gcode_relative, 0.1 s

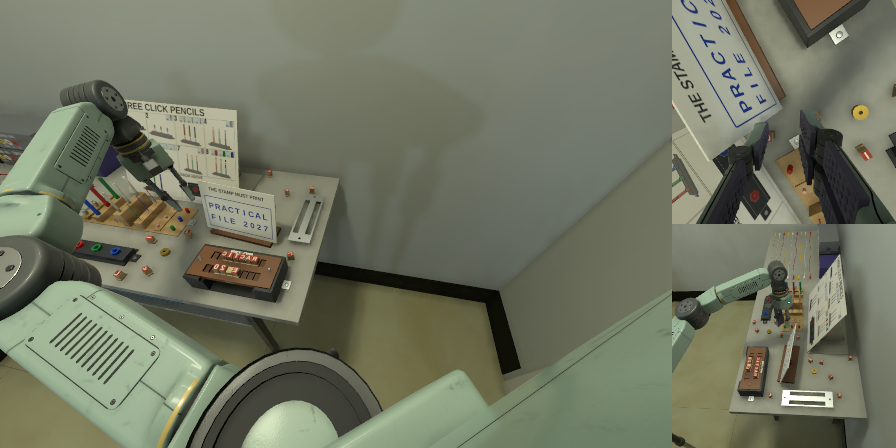R 824 151 916, -8 -17 -98, -37 92 -13, 30. Base. Camera 227 -32 1345, 61 -27 -75, -41 -91 0

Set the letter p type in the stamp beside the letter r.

G91 G1 X11.1 Y1.8 Z-8.7 A-0.2 B-0.1 C0.3 S30.2
